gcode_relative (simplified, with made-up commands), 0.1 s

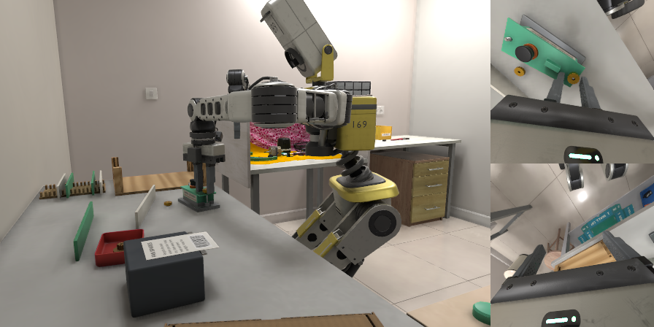R 309 -171 915, 0 0 -100, 0 100 0, 110. L 393 228 805, 0 0 -100, -80 60 0, 30. Base. Camera 284 1124 1022, 0 -99 -17, -100 1 -2

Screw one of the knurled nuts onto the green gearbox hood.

T2 G91 G1 X-1.9 Y0.5 Z0.2 A0.0 B0.0 C11.3 S28.9
